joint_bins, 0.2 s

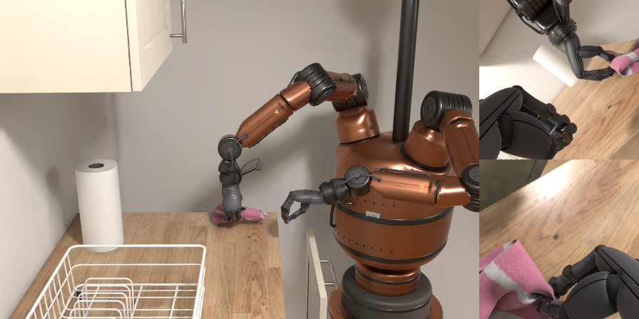R joints -28 78 -62 79 -114 -53 93, 544 -176 939, -33 -31 -89, 63 63 -45, 1, tips 13 24 104, 18 38 104, 6 38 105, -10 38 102. L joints 56 94 68 117 -153 33 44, 515 -4 987, 36 -34 -87, -63 60 -50, 0, tips 11 -38 102, 19 -41 105, 3 -42 105, -10 -42 102. Torso joints 238. Camera 1668 1024 1694, -65 -68 -33, -72 69 -1

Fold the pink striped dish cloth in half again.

129 139 124 102 120 117 153 0 128 128 128 128 128 128 128 128 128 128 128 128 128 128 128 128 128 128 128 0 128 128 128 128 128 128 128 128 128 128 128 128 128
